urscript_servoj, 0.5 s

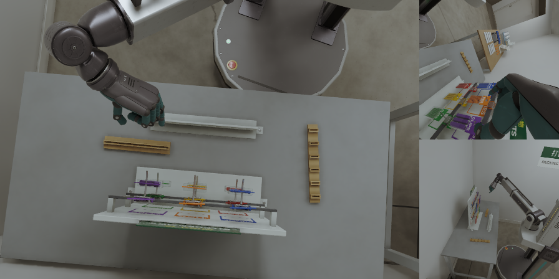R joints 37 105 203 50 -112 -139, 642 -266 1204, 55 14 -82, -29 96 -3, 41, tips 15 7 122, 15 89 122, 7 36 86, -8 32 78, -18 32 70. Torso joints 702. Base. Camera 714 -91 2066, -9 -3 -99, -34 94 0
servoj([0.6454, 1.8347, 0.203, 0.8695, -1.9502, -2.4343])
rq_move(144)
set_thumb([0.015, 0.007, 0.122])
set_index([0.015, 0.089, 0.122])
set_middle([0.007, 0.036, 0.086])
set_ring([-0.008, 0.032, 0.078])
set_little([-0.018, 0.032, 0.070])
set_torso([0.702])
set_base([0.000, 0.000, 0.0000])

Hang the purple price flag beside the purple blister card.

servoj([0.6593, 1.8401, 0.197, 0.8709, -1.9619, -2.4343])
set_index([0.015, 0.088, 0.122])
set_ring([-0.008, 0.031, 0.078])
set_base([0.000, 0.000, -0.0002])
